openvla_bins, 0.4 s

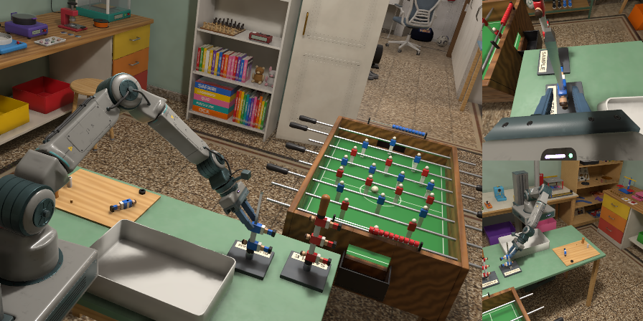R 33 192 1505, 56 81 17, -32 41 -85, 37. Base. Camera 1011, 15 -87 -46

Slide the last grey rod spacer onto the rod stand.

70 96 141 131 120 129 87 128 128 128
